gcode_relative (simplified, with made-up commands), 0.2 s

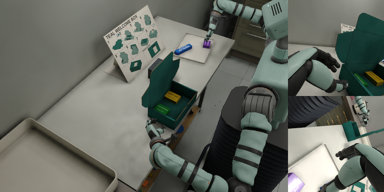R 457 -401 960, 27 7 -96, -22 98 1, 81, tips 13 -10 103, 18 87 105, 3 89 105. L 394 368 966, 3 -89 -46, -98 6 -18, 31, tips 13 -17 105, 17 -61 105, 3 -61 105. Base. Camera 112 965 1860, 35 -58 -73, -86 -51 0

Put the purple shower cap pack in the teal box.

T1 G91 G1 X3.2 Y-34.8 Z-20.8 A-0.1 B0.2 C1.0 S80.6
